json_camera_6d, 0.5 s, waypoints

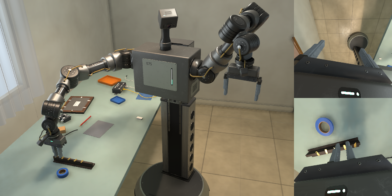R -475 304 1555, 5 88 47, -94 -12 33, 18. L 375 -14 1161, 5 88 47, -87 -19 46, 110. Base. Camera 1048, -5 -88 -47
{"right": {"position": [-0.475, 0.304, 1.555], "rotation": [-0.346, 0.455, -0.820, -0.937, -0.120, 0.329], "gripper": 0.018}, "left": {"position": [0.375, -0.014, 1.161], "rotation": [-0.496, 0.430, -0.754, -0.867, -0.194, 0.459], "gripper": 0.110}, "base": [0.000, 0.000, 0.000]}

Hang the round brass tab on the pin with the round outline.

{"right": {"position": [-0.469, 0.331, 1.581], "rotation": [-0.316, 0.459, -0.830, -0.948, -0.106, 0.302], "gripper": 0.018}, "left": {"position": [0.375, -0.014, 1.161], "rotation": [-0.496, 0.430, -0.754, -0.867, -0.194, 0.459], "gripper": 0.110}, "base": [0.000, 0.000, -0.001]}
